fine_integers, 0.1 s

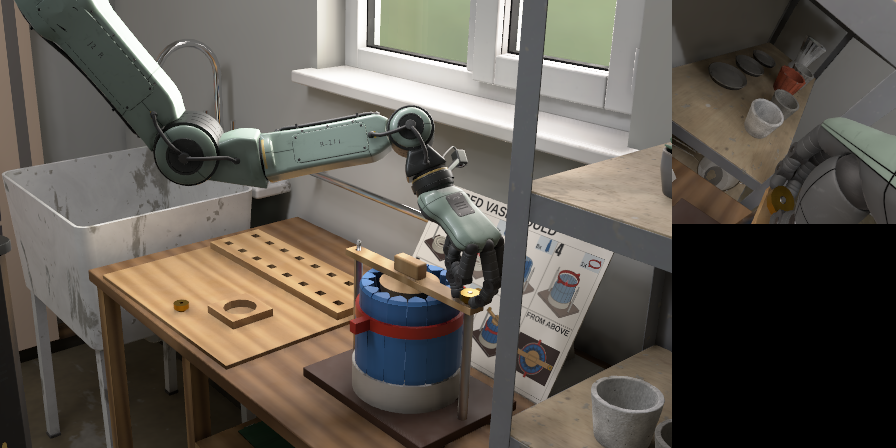R 405 -597 244, 1 0 -100, -28 -96 0, 20, tips 14 36 148, 31 75 150, 9 76 150, -13 51 68. Camera -701 -1155 814, 75 55 -35, 59 -80 0
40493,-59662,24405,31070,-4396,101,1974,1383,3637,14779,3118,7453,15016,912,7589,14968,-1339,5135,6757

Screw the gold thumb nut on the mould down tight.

40356,-59607,24489,30152,-9004,61,427,2738,7451,13161,2733,5488,14286,724,5611,14050,-1336,5139,6748
